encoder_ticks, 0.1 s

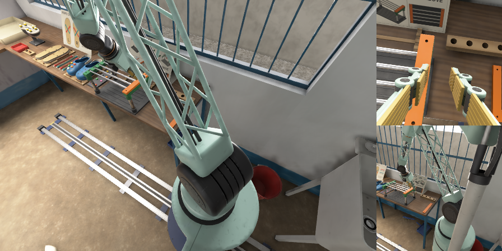R joints 19 35 119 -59 30 -55, 652 -374 251, 0 -46 -89, -100 1 0, 43. Torso joints 244. Base. Camera 17 147 843, 29 -50 -81, -86 -50 0
2269,2452,3397,1371,2390,1420,43,244,0,0,2048

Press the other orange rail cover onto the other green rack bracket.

2292,2444,3463,1283,2349,1501,43,244,0,0,2048
